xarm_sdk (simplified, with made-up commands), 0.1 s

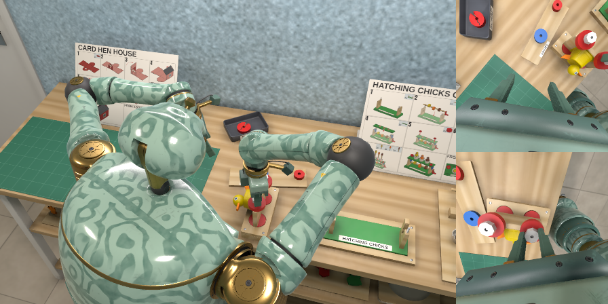R 391 8 921, 0 0 -100, -68 -74 0, 25. L 431 229 971, 25 -19 -95, -59 -81 0, 68. Base. Camera -206 -477 1913, 50 49 -72, 66 -75 -5
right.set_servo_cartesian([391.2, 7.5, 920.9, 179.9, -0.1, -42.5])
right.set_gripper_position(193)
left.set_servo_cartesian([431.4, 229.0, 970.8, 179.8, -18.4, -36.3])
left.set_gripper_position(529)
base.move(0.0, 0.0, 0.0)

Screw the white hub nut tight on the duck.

right.set_servo_cartesian([390.7, 8.4, 921.4, 180.1, 0.3, -42.1])
right.set_gripper_position(294)
left.set_servo_cartesian([431.3, 229.2, 970.8, 179.8, -18.4, -36.3])
base.move(-0.1, -0.2, 0.0)
